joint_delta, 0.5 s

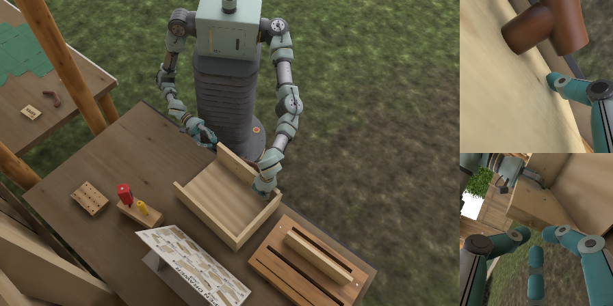R joints 1 20 -22 117 76 -40 147, 459 -18 873, 60 80 -9, -5 -8 -100, 16, tips 0 -16 147, 14 8 147, -14 8 147. L joints 72 18 -66 39 99 -106 15, 657 239 821, 0 0 -100, -80 60 0, 10, tips 0 20 146, 4 -9 140, -5 -9 140. Torso joints 352. Base. Camera 1274 145 2141, -52 -5 -86, -13 99 2

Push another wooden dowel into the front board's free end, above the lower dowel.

R493512508519500495515499t500500500i501501500m499501500 L496499499498495508495533t500455464i468525460m533525459
